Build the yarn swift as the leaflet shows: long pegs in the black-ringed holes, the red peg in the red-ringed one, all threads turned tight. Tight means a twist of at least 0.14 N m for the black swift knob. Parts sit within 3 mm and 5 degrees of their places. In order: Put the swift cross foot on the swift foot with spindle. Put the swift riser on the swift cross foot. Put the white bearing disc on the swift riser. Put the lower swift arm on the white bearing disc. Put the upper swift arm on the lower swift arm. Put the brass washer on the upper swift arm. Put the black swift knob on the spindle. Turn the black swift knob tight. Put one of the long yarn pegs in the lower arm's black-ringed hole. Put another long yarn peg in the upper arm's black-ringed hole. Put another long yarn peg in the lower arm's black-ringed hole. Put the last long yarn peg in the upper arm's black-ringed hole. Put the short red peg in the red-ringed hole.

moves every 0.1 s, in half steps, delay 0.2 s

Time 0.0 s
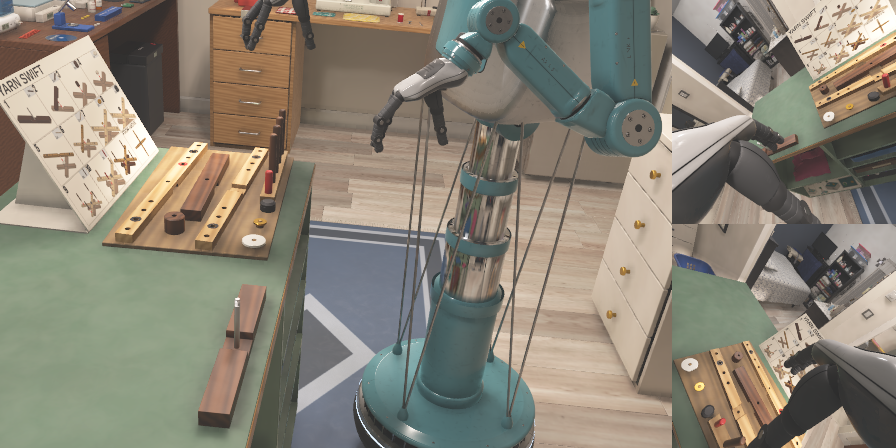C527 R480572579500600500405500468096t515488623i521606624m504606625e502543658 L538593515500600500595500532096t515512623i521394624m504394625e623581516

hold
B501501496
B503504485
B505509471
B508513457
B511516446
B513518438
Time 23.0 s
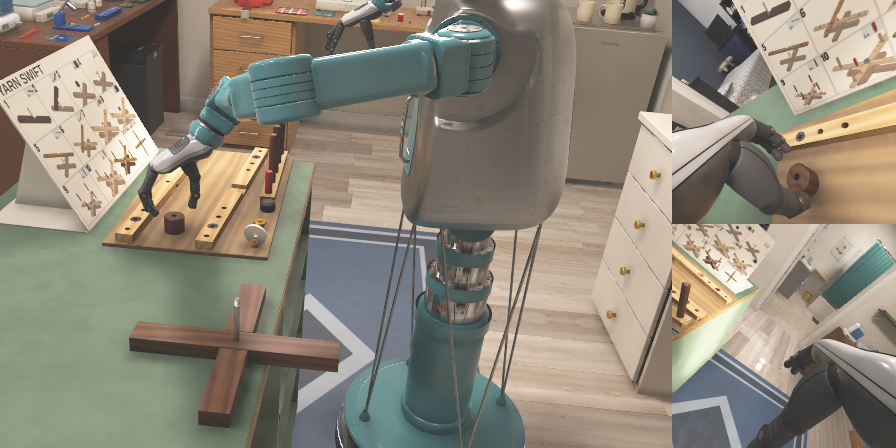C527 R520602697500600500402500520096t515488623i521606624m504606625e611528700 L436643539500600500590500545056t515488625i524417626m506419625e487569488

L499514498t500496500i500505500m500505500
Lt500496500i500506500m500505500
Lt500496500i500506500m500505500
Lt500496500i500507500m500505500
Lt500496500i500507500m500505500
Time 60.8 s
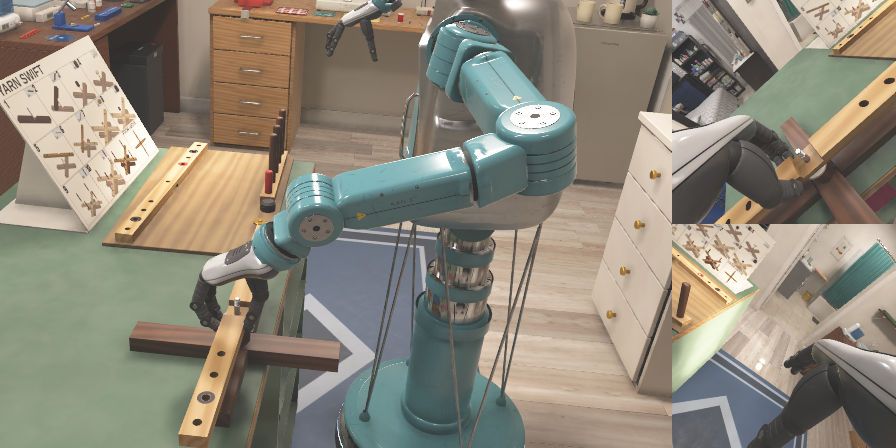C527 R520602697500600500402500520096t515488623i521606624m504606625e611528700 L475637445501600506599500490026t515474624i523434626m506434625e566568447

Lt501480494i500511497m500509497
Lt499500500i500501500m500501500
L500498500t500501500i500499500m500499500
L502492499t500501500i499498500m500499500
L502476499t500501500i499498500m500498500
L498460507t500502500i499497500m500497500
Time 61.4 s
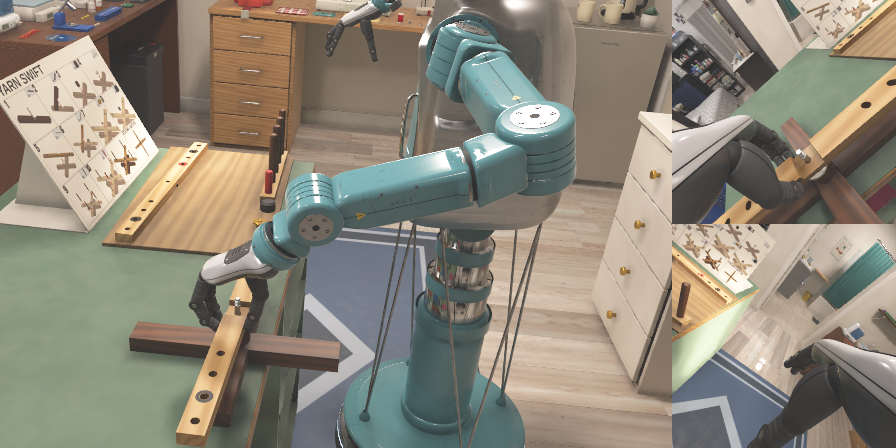C527 R520602697500600500402500520096t515488623i521606624m504606625e611528700 L475637446501600506599499490030t514477624i523432626m506432625e566568447

L487456534t500507500i500493500m500492500
L476464564t501511500i501488500m500487500
L465478588t501511500i501488500m500488500e471494495
L461492600497502499500i501492499
L460498605
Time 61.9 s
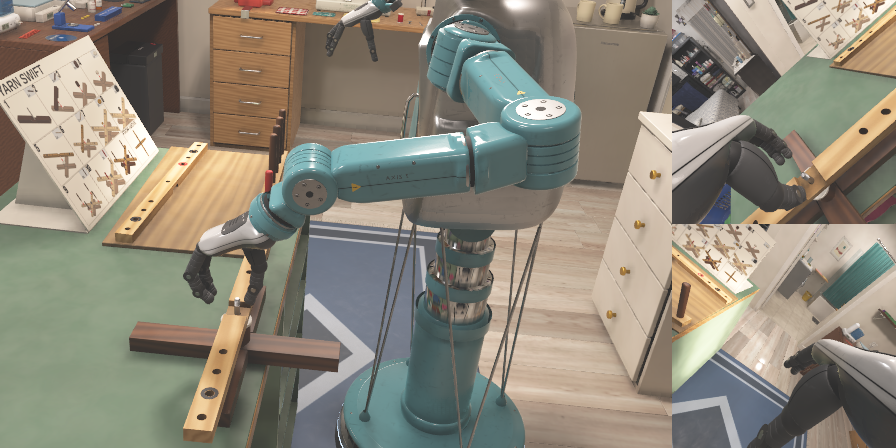C527 R520602697500600500402500520096t515488623i521606624m504606625e611528700 L472627454501600506599499490049t515485625i523422626m507421625e564565446

L460500605t500501500
L460500605
L460502605
L461504607
L459506607499500503500
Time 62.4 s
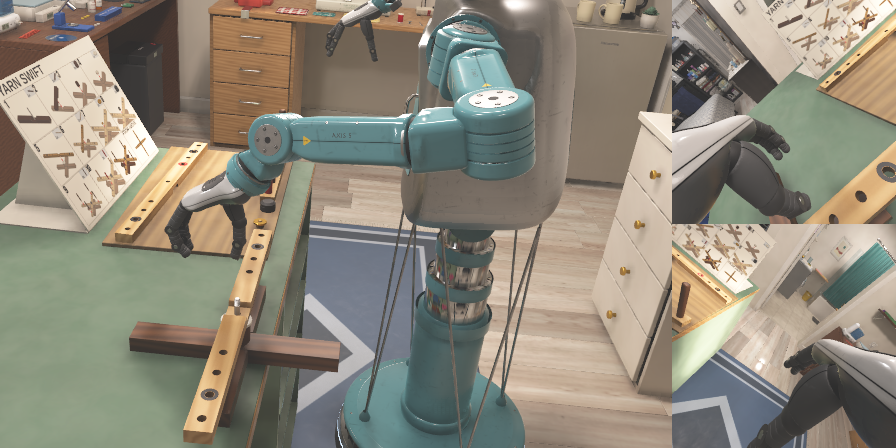C527 R520602697500600500402500520096t515488623i521606624m504606625e611528700 L461627482502600504599499489059t515490624i524416625m507417625e546563446

L460508605
L460508605
L460510605500500500500e398492546
L460512605e397488557
L460510603498500501500
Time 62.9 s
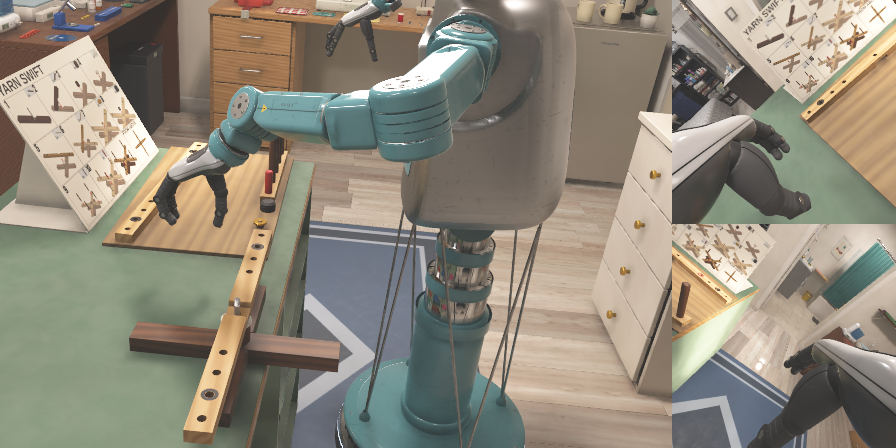C527 R520602697500600500402500520096t515488623i521606624m504606625e611528700 L450629510501600503599499489059t515490624i524416625m507417625e519562455

L460512603
L460514605
L462514604
L462514604499502503500e432508591
L462516602e439508598
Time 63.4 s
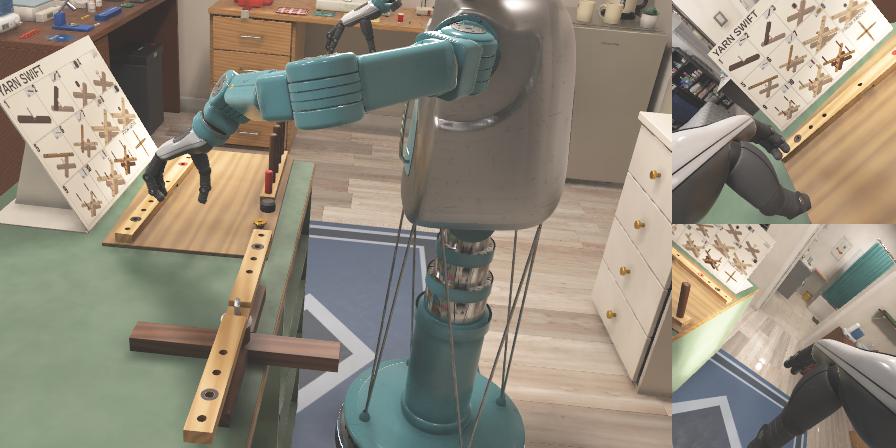C527 R520602697500600500402500520096t515488623i521606624m504606625e611528700 L439632537501600502599499489059t515490624i524416625m507417625e495562474

L460516603498500501500e446512601
L462518602e455516602
L462516598
L465514588
L474510566499500503500
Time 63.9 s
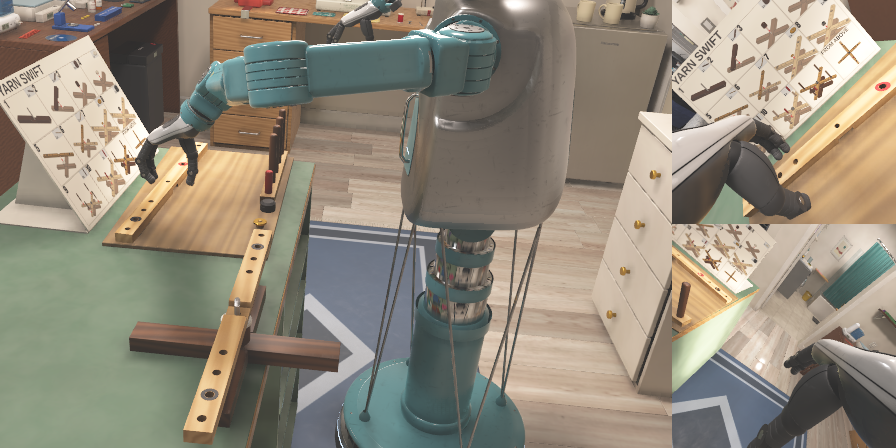C527 R520602697501600500402500520096t515488623i521606624m504606625e611528700 L429637564502600501599498489059t515490624i524416625m507417625e482565501

L484508544
L493504522
L498502505
hold
hold
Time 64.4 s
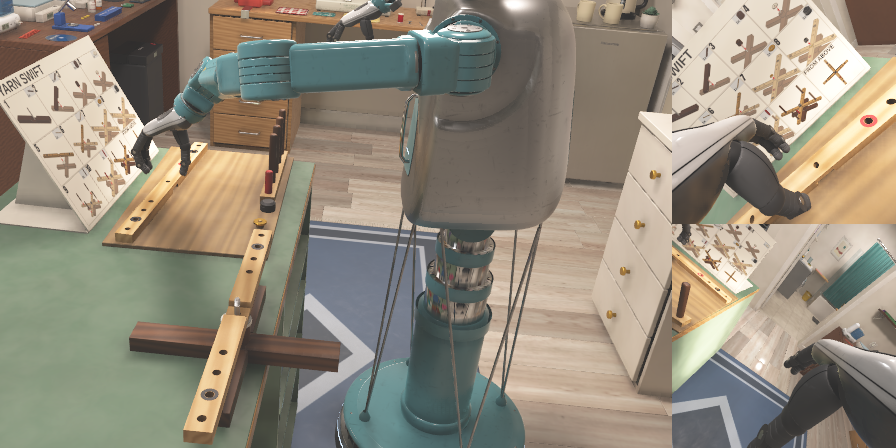C527 R520602697500600500402500520096t515488623i521606624m504606625e611528700 L424639577501600500599499489059t515490624i524416625m507417625e480568512

hold
L497514499500502500500t500495500i500505500m500505500
L496528495500504500500
L496538495501504502500t500495500i500505500m500505500
L496542495t500496500i500505500m500505500e502518506
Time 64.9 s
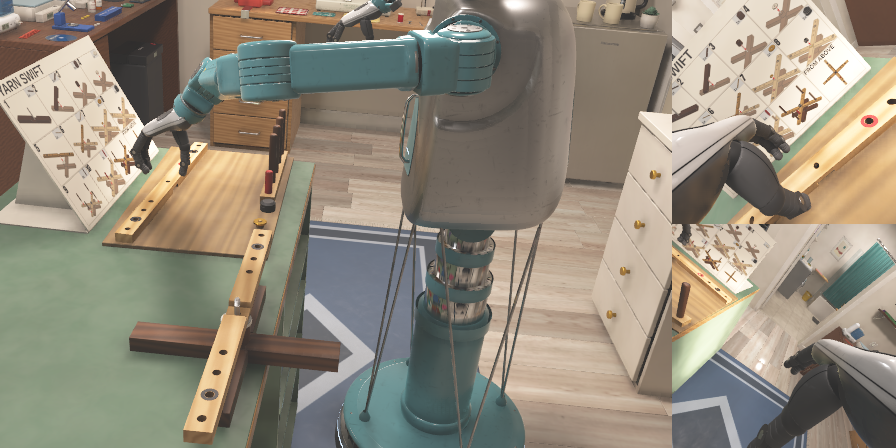C527 R520602697500600500402500520096t515488623i521606624m504606625e611528700 L423641577501600500599499488054t515488625i524419625m507419625e480570512

L497538497500502500500t500496500i500505500m500505500
L497526499t500496500i500504500m500505500
L500516500t500496500i500504500m500505500
Lt500496500i500504500m500505500
Lt500496500i500504500m500505500
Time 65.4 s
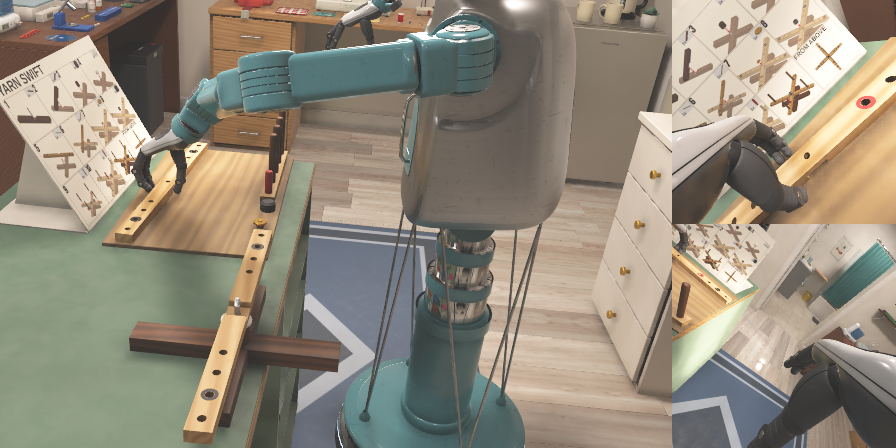C527 R520602697500600500402500520096t515488623i521606624m504606625e611528700 L423650576500600500599500486041t515482625i524426625m506427625e481574514

Lt500495500i500504500m500505500
Lt500495500i500504500m500501500
Lt500495500i500504501m500499500
Lt500500499i500501500
Lt501486496i499506498m500508497
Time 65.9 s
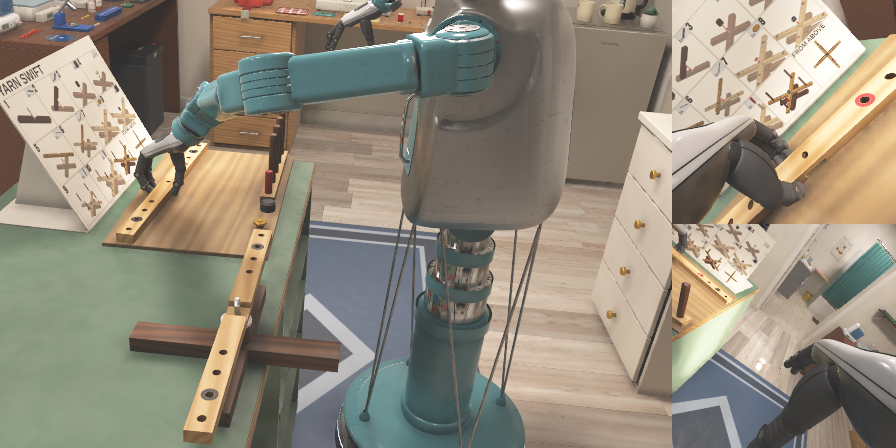C527 R520602697500600500402500520096t515488623i521606624m504606625e611528700 L423650576500600500599500486030t515476625i524431625m506431626e481574514

Lt502471490i498513495m499516494
L499488498t504461484i498519494m499520492
L499468498i498518494
L502452482500504500500i498518494
L508446457500514500500
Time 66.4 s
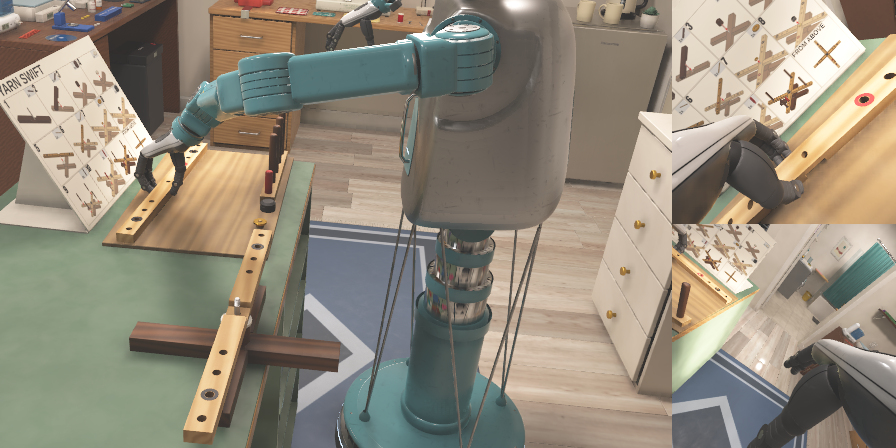C527 R520602697500600500402500520096t515488623i521606624m504606625e611528700 L423648576500600500599500486026t515474624i523433625m506433625e480572513

L511446428502524499500i498519494e515456410
L513450409502530499500
L516456399501534497500
L517458397501536497500
L519458396501536497500
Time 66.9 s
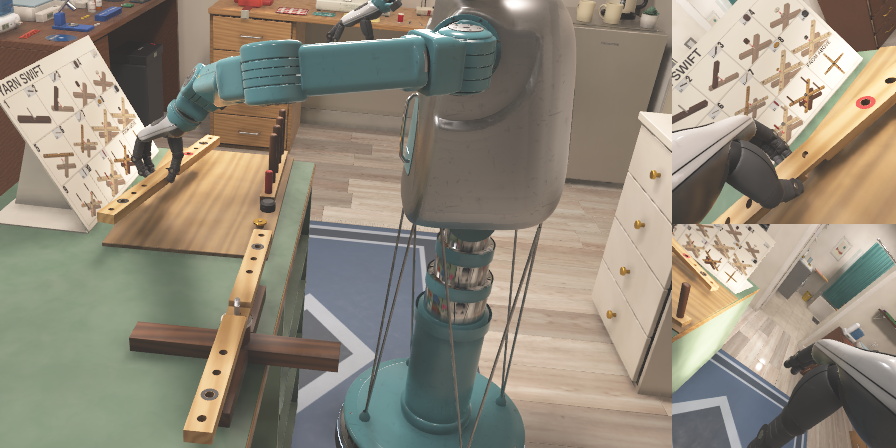C527 R520602697500600500402500520096t515488623i521606624m504606625e611527700 L425635560500600500595500468026t516473624i524433625m507433625e486563490

L519458396501534497500e557470414
L521462395501532497500
L525466396499532498500
L531472394499532498500
L533478393501530497500
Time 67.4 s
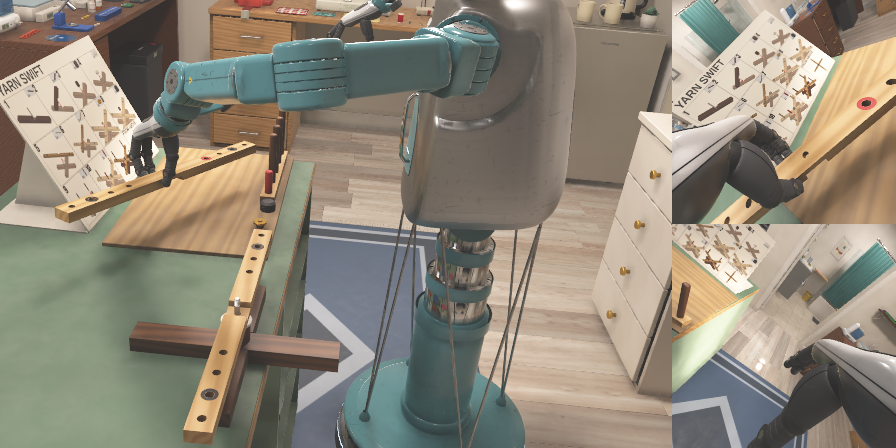C527 R520602697500600500402500520096t515488623i521606624m504606625e611528700 L431625533501600501581499441026t515473624i524433625m507433625e501557468

L535482395501528497500
L540486397501530497500
L540488403501532497500
L539492410501536497500
L540496414499538498500
